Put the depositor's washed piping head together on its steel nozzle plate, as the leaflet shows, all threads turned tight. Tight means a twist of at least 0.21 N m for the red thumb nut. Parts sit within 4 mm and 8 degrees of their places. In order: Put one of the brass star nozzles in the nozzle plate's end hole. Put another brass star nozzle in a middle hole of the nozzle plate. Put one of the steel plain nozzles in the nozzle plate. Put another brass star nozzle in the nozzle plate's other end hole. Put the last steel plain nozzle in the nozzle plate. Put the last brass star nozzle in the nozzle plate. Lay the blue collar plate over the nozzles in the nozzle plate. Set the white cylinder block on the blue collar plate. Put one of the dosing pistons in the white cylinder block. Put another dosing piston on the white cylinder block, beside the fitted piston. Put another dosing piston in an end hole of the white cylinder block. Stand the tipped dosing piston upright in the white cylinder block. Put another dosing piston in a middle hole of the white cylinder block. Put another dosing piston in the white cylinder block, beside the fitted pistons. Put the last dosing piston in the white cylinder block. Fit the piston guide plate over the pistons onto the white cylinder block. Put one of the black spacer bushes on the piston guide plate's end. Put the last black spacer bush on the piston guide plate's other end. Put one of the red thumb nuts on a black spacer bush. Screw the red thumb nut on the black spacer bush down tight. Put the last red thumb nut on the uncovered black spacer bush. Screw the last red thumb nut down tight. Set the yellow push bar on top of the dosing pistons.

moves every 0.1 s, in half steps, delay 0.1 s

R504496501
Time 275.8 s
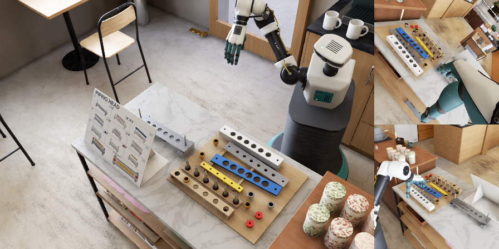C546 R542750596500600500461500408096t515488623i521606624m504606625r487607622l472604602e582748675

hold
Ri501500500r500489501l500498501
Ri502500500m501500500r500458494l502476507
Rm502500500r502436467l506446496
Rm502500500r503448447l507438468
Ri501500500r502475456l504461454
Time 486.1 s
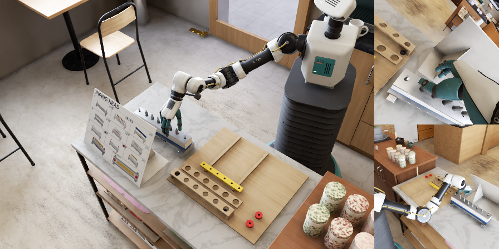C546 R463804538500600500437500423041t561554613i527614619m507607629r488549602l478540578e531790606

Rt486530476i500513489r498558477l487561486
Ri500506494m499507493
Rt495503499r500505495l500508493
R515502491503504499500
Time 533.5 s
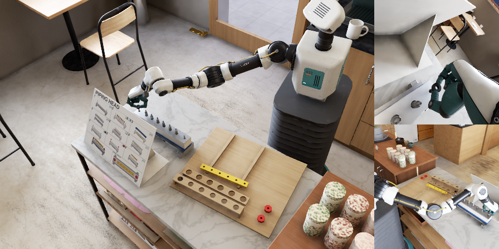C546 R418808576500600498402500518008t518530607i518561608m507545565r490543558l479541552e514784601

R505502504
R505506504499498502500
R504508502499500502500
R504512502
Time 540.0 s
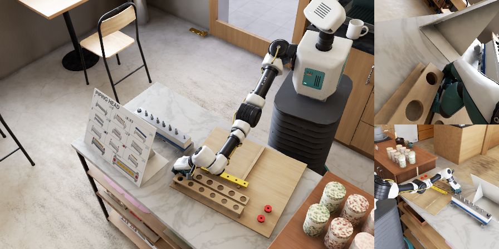C546 R473838489500600500411500546009t517528606i518562607m506543574r490540566l479539559e550789538

Ri501496499m500500497r500500497
Rm500500497r500500497l501500497
R505492503m500500497
R505486503t500502499m500500497r500500497
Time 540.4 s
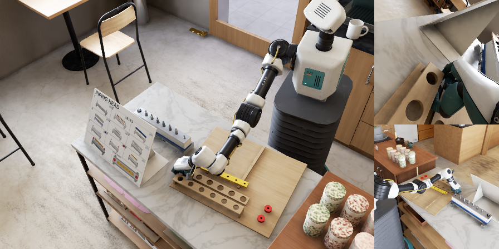C546 R473838489500600500411500546007t518530606i518562607m506544570r490540562l479539556e550789538

R505480504m500500497r500500497l500501498
R506478505
R506478505m500501498r499501498
R504474502
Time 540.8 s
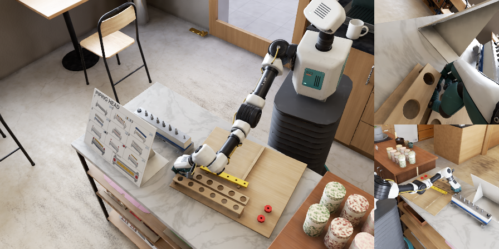C546 R473836490500600500411500546007t518531606i518562607m506544566r491540559l479540553e550790538

R502462501m500501499l500501499
R504452502
R504464502r500502499
R504484502
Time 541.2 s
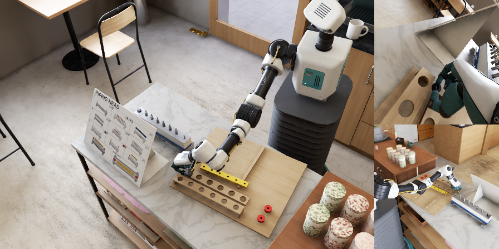C546 R473829490500600500411500546007t518531607i518562607m506545565r490541558l479541552e550790538

hold
hold
R502478510500490500500
R503462521500478500500
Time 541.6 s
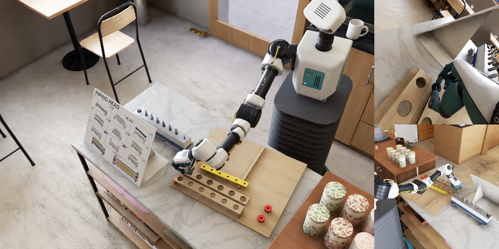C546 R473827490500600500411500545007t518531607i518562607m506545565r490542557l479541552e550789538

R505462531499470502500
R506472534500464500500
R504476538500460500500
R502476537500460500500
